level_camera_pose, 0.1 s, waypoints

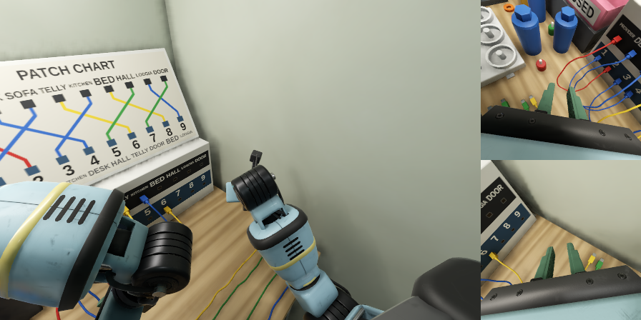R 16 418 439, -5 73 68, 100 1 7, 25. L -240 416 141, -67 74 -6, -8 1 100, 25. Base. Head -22 34. Camera 603, 0 56 83, 100 0 0
R504604360495573568600501507025 L440604285433574494492501600025 B500500500 E500500

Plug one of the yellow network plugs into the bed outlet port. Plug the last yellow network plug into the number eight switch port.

R507608359502573568600501497025 L441607283434574487481501598025 E501501
